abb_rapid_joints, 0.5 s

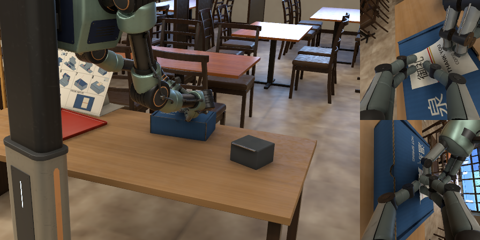R joints 14 -7 64 58 -52 -67, 591 -3 109, 48 74 -46, 49 20 85, 0, tips 0 -8 144, 12 5 145, -12 5 146. L joints 34 -4 40 49 -58 -22, 651 34 101, 33 -69 -64, -93 -11 -36, 11, tips 0 14 145, 12 -14 147, -12 -14 147. Torso joints 866. Base. Camera -816 -1182 715, 71 62 -33, 66 -75 3
T_ROB_R: MoveAbsJ [13.6,-7.2,64.2,57.5,-52.4,-66.7], vmax, fine, tool0;
T_ROB_R: g_MoveTo 0.0;
T_ROB_R: Set_thumb [0.0,-7.5,144.2];
T_ROB_R: Set_index [11.5,5.3,145.0];
T_ROB_R: Set_middle [-11.5,5.2,145.8];
T_ROB_L: MoveAbsJ [34.4,-4.1,39.6,49.1,-57.5,-22.3], vmax, fine, tool0;
T_ROB_L: g_MoveTo 10.6;
T_ROB_L: Set_thumb [0.0,14.0,145.0];
T_ROB_L: Set_index [11.5,-13.6,146.7];
T_ROB_L: Set_middle [-11.5,-13.7,146.6];
Set_torso [866.3];
Set_base [0.0,0.0,0.0];

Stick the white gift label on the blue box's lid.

T_ROB_R: MoveAbsJ [13.7,-7.2,63.9,57.5,-52.3,-66.8], vmax, fine, tool0;
T_ROB_R: g_MoveTo 0.4;
T_ROB_R: Set_thumb [0.0,1.4,139.8];
T_ROB_R: Set_index [11.5,-3.8,140.4];
T_ROB_R: Set_middle [-11.5,-1.9,142.3];
T_ROB_L: MoveAbsJ [31.1,-4.9,43.3,48.0,-57.5,-21.5], vmax, fine, tool0;
T_ROB_L: g_MoveTo 13.7;
T_ROB_L: Set_thumb [0.0,17.1,146.1];
T_ROB_L: Set_index [11.5,-13.9,146.8];
T_ROB_L: Set_middle [-11.5,-14.0,146.7];
Set_base [0.0,-0.1,0.0];
